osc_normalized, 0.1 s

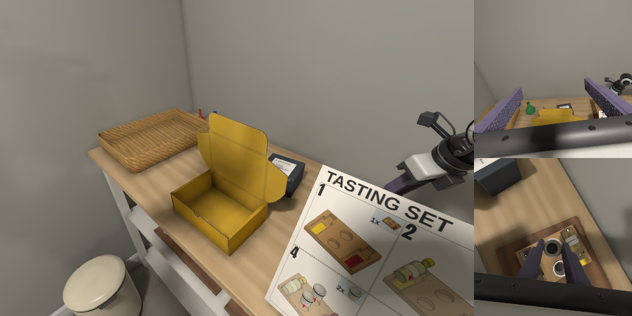R 583 -387 107, 41 9 -91, 23 -97 0, 37. L 453 138 592, 77 -57 -27, -59 -81 3, 128. Base. Camera 159 1 500, 83 1 -56, 1 -100 0

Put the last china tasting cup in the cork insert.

[0.004, 0.006, -0.060, 0.002, 0.003, 0.013, 0.47, 0.000, 0.000, 0.000, 0.000, 0.000, 0.000, -1.00, 0.000, 0.000, 0.000]
